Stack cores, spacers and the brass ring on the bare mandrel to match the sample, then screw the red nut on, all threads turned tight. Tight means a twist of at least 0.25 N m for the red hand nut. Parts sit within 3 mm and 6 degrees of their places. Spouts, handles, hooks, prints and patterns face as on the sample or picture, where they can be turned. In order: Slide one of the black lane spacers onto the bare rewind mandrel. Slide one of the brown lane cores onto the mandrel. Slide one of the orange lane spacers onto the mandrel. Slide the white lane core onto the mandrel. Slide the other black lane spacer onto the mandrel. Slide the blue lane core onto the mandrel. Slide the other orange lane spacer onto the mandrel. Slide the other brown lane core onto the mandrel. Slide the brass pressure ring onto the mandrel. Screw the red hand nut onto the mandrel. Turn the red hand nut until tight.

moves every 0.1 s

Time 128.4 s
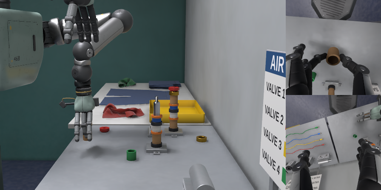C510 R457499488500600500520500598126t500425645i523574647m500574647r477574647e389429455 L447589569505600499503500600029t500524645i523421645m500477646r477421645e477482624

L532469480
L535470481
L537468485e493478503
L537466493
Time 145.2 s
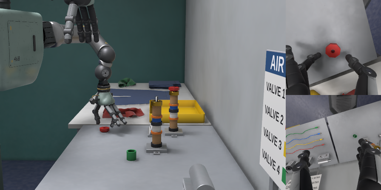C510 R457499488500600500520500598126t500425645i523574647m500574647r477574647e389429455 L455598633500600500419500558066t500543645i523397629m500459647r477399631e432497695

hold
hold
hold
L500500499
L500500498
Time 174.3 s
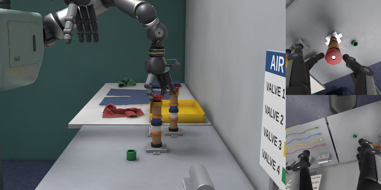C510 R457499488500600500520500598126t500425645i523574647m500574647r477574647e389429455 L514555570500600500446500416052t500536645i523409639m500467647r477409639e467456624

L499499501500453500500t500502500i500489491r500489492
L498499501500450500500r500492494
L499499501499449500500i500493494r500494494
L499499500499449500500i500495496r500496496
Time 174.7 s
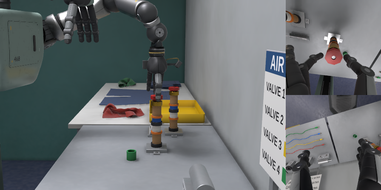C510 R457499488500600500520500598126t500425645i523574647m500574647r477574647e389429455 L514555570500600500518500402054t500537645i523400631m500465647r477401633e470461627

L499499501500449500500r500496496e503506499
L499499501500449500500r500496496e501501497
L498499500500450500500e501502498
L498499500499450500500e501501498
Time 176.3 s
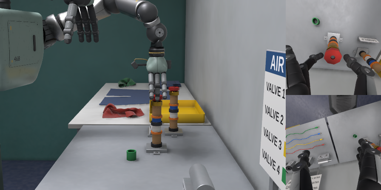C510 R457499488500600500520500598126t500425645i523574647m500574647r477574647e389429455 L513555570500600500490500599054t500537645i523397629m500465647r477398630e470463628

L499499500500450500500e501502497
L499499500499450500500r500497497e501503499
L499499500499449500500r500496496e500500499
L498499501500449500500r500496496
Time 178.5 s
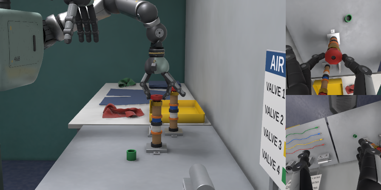C510 R457499488500600500520500598126t500425645i523574647m500574647r477574647e389429455 L513556570500600500403500525041t500531645i523398630m500472647r477402633e470463627

L499499501500524500500t500486496i500507506m500521493r500503502
L499499500500537500500i500506505r500505504
L499499500500546500500i500506505m500520494r500506505e496490493
L499499501500551500500i500506505r500507505
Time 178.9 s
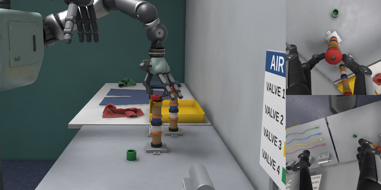C510 R457499488500600500520500598126t500425645i523574647m500574647r477574647e389429455 L514556570500600500433500574039t500530645i523405636m500473646r477407637e469460626

L499499501500552499500i500506504
L499499501500552499500i500505503e499497496
L499499501501551500500i500504502r500504502e501502497
L499499501501552500500i500505503r500504502
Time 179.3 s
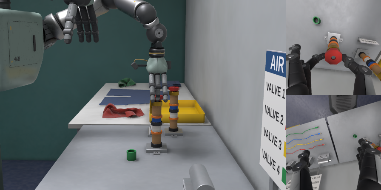C510 R457499488500600500520500598126t500425645i523574647m500574647r477574647e389429455 L513556570500600500495500600039t500529645i523411640m500473646r477412640e468458625

L499499501500553500500i500506504r500504502e501501498
L499499501500552500500i500506503r500505502
L499499501500551500500e501501498
L499499501501552499500i500501500r500505502e501502498
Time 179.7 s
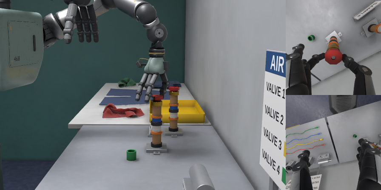C510 R457499488500600500520500598126t500425645i523574647m500574647r477574647e389429455 L513556570500600500574501567039t500529645i523419644m500473646r477419643e468457625

L499499501501552499500i500503501r500504502e502504499
L499499501500553500500
L500499502500552500500i500504502e501501498
L500499501500552499500
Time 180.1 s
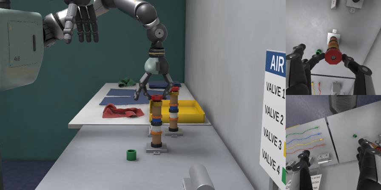C510 R457499488500600500520500598126t500425645i523574647m500574647r477574647e389429455 L513556570499600500600501495039t500529645i523421645m500473646r477422645e468458625

L500499501500552499500e501502498
L500499501501553499500
L500499501501552499500e501501497
L500499501500552500500e502504500
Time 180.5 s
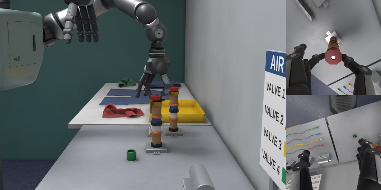C510 R457499488500600500520500598126t500425645i523574647m500574647r477574647e389429455 L513556570500600500566501425039t500529645i523422645m500473646r477422645e468457625

L500499501500551500500e501502499
L500499501500551499500e500500498
L500499501500553499500e500500498
L500499501500553500500e501502499
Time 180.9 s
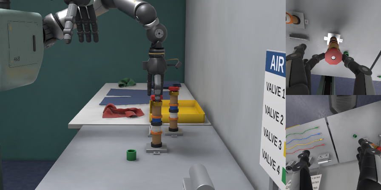C510 R457499488500600500520500598126t500425645i523574647m500574647r477574647e389429455 L513556570500600500505500400039t500529645i523422645m500473646r477422645e468458625

L500499501500553500500
L500499501500551499500e501501499
L500499501500550499500
L500499500500542500500
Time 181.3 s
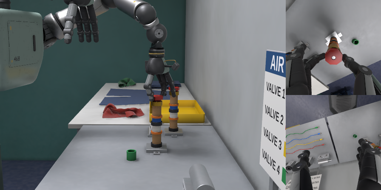C510 R457499488500600500520500598126t500425645i523574647m500574647r477574647e389429455 L513556570500600500428500431039t500530645i523422645m500473646r477422645e468457625

L499499500500531500500
L499499500500516500500
hold
hold
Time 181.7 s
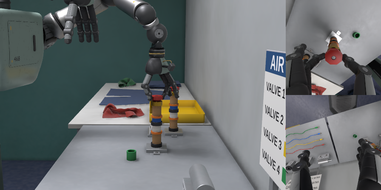C510 R457499488500600500520500598126t500425645i523574647m500574647r477574647e389429455 L513556570500600501415500447039t500530645i523422645m500473646r477422645e467455623

Lt500490497m500515496
L499499500500499500500t500496499m500505499
L499499500500497500500t500501500m500499500
L499499500500496500500
L499499500499492500500t500501500
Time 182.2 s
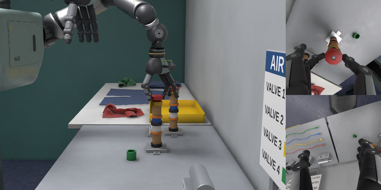C510 R457499488500600500520500598126t500425645i523574647m500574647r477574647e389429455 L513556570500600501417500444042t500531645i523422645m500471646r477422645e467455623

L499499501499487500500t500501500m500499500
L499499501500479500500t500503500m500498500
L499499501500470500500t500506500i500492496m500494500r500492496
L499499501500460500500t500507500i500486492r500485491
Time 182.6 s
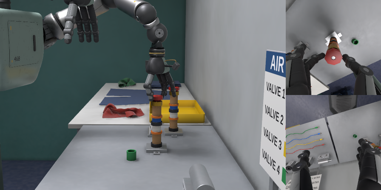C510 R457499488500600500520500598126t500425645i523574647m500574647r477574647e389429455 L514556570500600500438500421047t500534645i523421645m500469646r477421645e468458625

L499499501500453500500t500504500i500483489r500481488
L499499501500450500500t500501500i500487491r500485490
L498499501500449500500i500489492r500489492
L498500501500449500500r500494495e503507500
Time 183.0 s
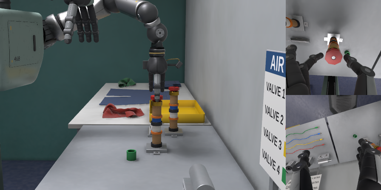C510 R457499488500600500520500598126t500425645i523574647m500574647r477574647e389429455 L513556570500600500507500400054t500537645i523404634m500465646r477402633e470463627

L499499501500449500500i500495496r500496497e501502499
L499499500500449500500i500496497e500500498
L499499500499450500500r500499499e500500499
L499499500499450500500
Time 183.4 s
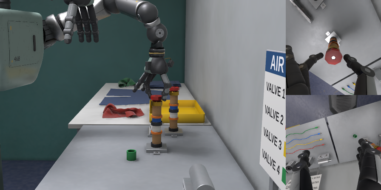C510 R457499488500600500520500598126t500425645i523574647m500574647r477574647e389429455 L513556570500600500574500433054t500537645i523397629m500465646r477397629e470463627

L499499501500449500500e501502498
L499500501500449500500r500497497e500500497
L499499501500450500500e500499497
L498499501500449500500r500496496
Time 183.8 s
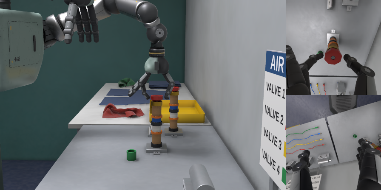C510 R457499488500600500520500598126t500425645i523574647m500574647r477574647e389429455 L513556570500600500600500503054t500537645i523397629m500465646r477400632e470463628

L499499500499449500500r500496496e501500498
L499500501499450500500
L499499501500450500500e499498497
L498500501500449501500
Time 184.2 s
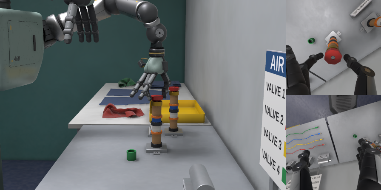C510 R457499488500600500520500598126t500425645i523574647m500574647r477574647e389429455 L513556570500600500570500572054t500537645i523397629m500465646r477400632e470463628

L499498500500449500500e500500497
L499499501499450500500e500499498
L499499501499450500500e500499498
L499500501500449500500e501502498
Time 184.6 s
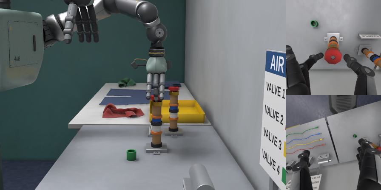C510 R457499488500600500520500598126t500425645i523574647m500574647r477574647e389429455 L513556570500600500501500600054t500537645i523397629m500465646r477400632e470463628

L499499500500449500500e500500498
L499499500499449500500e501501498
L499499500499450500500e501502499
L498499501500450500500e501502498
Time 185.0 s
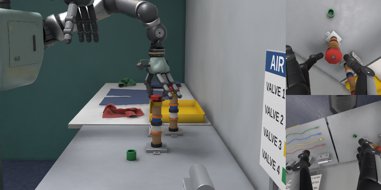C510 R457499488500600500520500598126t500425645i523574647m500574647r477574647e389429455 L514556570500600500431500573054t500537645i523397629m500465646r477400632e470463628

L498499501500450500500e502504498
L499499501500460500500
L499500501499470500500
L499499500499484500500
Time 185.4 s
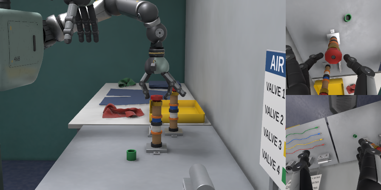C510 R457499488500600500520500598126t500425645i523574647m500574647r477574647e389429455 L513556570500600500402500520054t500537645i523397629m500465646r477400632e471465628

L499499501500495500500
hold
hold
hold
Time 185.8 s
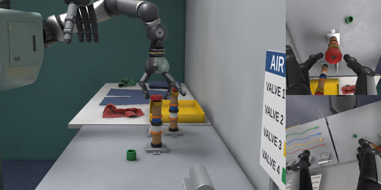C510 R457499488500600500520500598126t500425645i523574647m500574647r477574647e389429455 L513556570500600500401500515054t500537645i523397629m500465646r477400632e471465628

L499500500500501500500t500497500m500503500r500497497
L499501500500502500500t500495500m500505500
hold
L499500500500501500500t500495500m500505500
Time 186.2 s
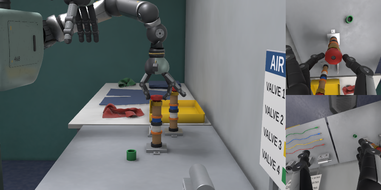C510 R457499488500600500520500598126t500425645i523574647m500574647r477574647e389429455 L513556570500600500401500517047t500534645i523397629m500469646r477401632e471466628

L499499500500502500500t500495500m500505500
L499499500500502500500t500495500m500505500
L499499500500503500500t500499500m500499500
L499499501500506500500t500496499i500501501m500507498r500497498
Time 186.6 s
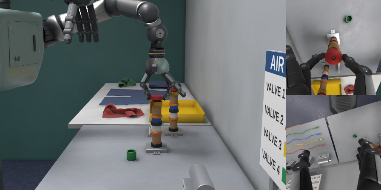C510 R457499488500600500520500598126t500425645i523574647m500574647r477574647e389429455 L513556570500600500402500521042t500531645i523397629m500471647r477401632e471465628

L499499501500514499500t500491498i500504503m500515496r500501500e498495497
L499499501500524499500t500487497i500507506m500521494r500504503
L499499501500537500500i500506505m500519495r500506505
L499499501500547500500t500486496i500506505m500519494r500506505
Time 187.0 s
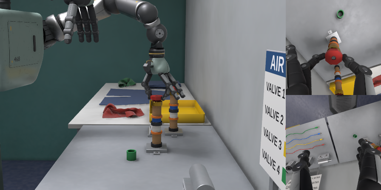C510 R457499488500600500520500598126t500425645i523574647m500574647r477574647e389429455 L514556570500600500416500554039t500530645i523403634m500473646r477403634e470463627

L499499501500551500500i500506505r500507505e496489493
L499499501500552500500i500507505r500506504
L499499501501553499500r500506504
L499499501500553499500r500506504e499497496
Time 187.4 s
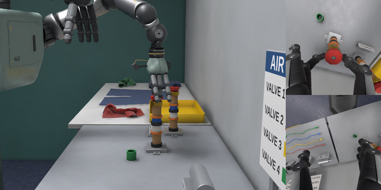C510 R457499488500600500520500598126t500425645i523574647m500574647r477574647e389429455 L513556570500600500487500599039t500530645i523410639m500473646r477411640e468458625

L499499501500552500500i500503502
L500499501500553500500e501501497
L499499501501552500500e502504498
L499499501501552499500
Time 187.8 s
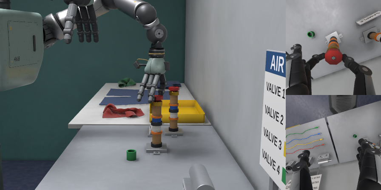C510 R457499488500600500520500598126t500425645i523574647m500574647r477574647e389429455 L513556570500600500561500579039t500530645i523413641m500473646r477415643e468458625

L500499501500553499500e501501498
L500499501500553500500
L500499501500552500500e502503498
L500499500501552499500
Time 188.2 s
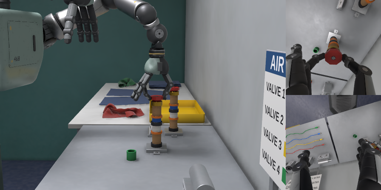C510 R457499488500600500520500598126t500425645i523574647m500574647r477574647e389429455 L513556570499600500599501511039t500529644i523413641m500473646r477415643e468458625

L500499500500553499500e501502498
L499499500500552499500e501502499
L499499500500552499500e502502498
L499499500501553499500
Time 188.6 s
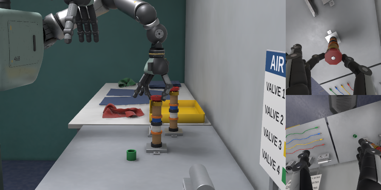C510 R457499488500600500520500598126t500425645i523574647m500574647r477574647e389429455 L513556570500600500578500438039t500529644i523413641m500473646r477415643e468458625

L499499500500553500500e501501497
L499499500500553500500e502505500
L499499501500553500500
L499499500500552499500e500500498
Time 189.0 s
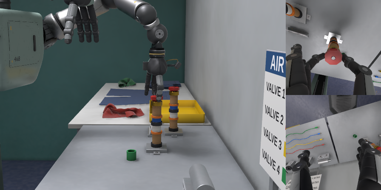C510 R457499488500600500520500598126t500425645i523574647m500574647r477574647e389429455 L513556570499600500509501400039t500529644i523413641m500473646r477415643e468457624

L499499500500548499500e501503500
L499499501500541500500
L499499500500535500500e501502499
L499499500500529500500
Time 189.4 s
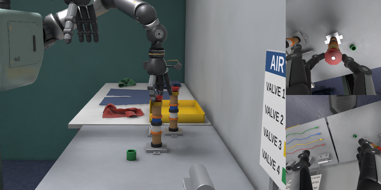C510 R457499488500600500520500598126t500425645i523574647m500574647r477574647e389429455 L513556570500600501453500412039t500529644i523413641m500473646r477415643e468458624

L499499501500523500500
L499499500500519500500
L499499500500515500500
L499499501499512500500
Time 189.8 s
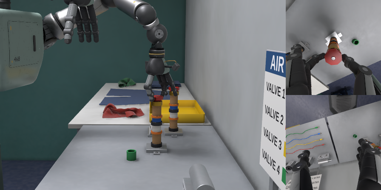C510 R457499488500600500520500598126t500425645i523574647m500574647r477574647e389429455 L514556570500600501432500427040t500529644i523413641m500472646r477415643e467456624

L499499501499508500500
hold
hold
L498499501500501500500t500490498m500516496r500499500
Lt500497499m500506499
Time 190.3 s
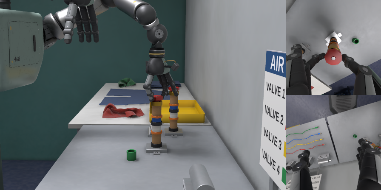C510 R457499488500600500520500598126t500425645i523574647m500574647r477574647e389429455 L514556570500600500430500429040t500530644i523413641m500472646r477415643e467456624

L499499501500500500500t500501500m500499500r500501500
L499498501r500501500
L499494500m500499500
L498487501t500501500r500498499
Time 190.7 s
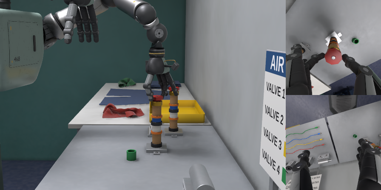C510 R457499488500600500520500598126t500425645i523574647m500574647r477574647e389429455 L514555570500600500430500428044t500532645i523413641m500470647r477420645e467456624

L496476502500500500500t500503500m500498500r500498499
L492469503500498500500t500507500i500495497m500493500r500490494
L481472508500492500500t500510500i500492494m500490500r500486490
L471479512500486500500i500492494r500489492
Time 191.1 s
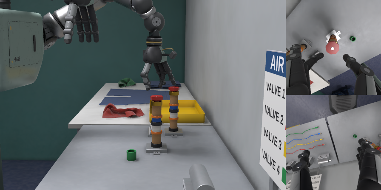C510 R457499488500600500520499598126t500425645i523574647m500574647r477574647e389429455 L510545571500600500434500425055t500537645i523409639m500464647r477412641e463450627

L465483515500483500500i500492494r500487490
L465486515500484500500i500491493r500488490
L469488513500486500500
L474491510500488501500r500493494
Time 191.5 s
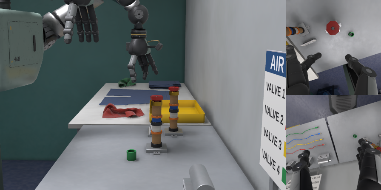C510 R457499488500600500520500598126t500425645i523574647m500574647r477574647e389429455 L497539577501600500452500412064t500542645i523400632m500460647r477404635e458447640

L482493507500492501500i500498498
L489496504500496500500
L494498502500498500500
Li500498498r500496496
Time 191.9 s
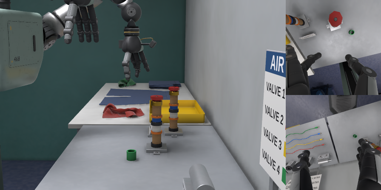C510 R457499488500600500520500598126t500425645i523574647m500574647r477574647e389429455 L490536579500600500461500408064t500542645i523399631m500460647r477400632e456447644

L499499500
Li500497497
hold
hold
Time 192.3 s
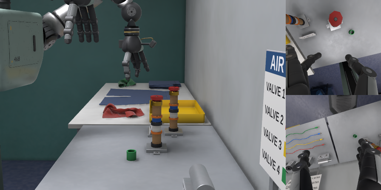C510 R457499488500600500520500598126t500425645i523574647m500574647r477574647e389429455 L490536579500600500461500408064t500542645i523400631m500460647r477400632e456446644

hold
hold
hold
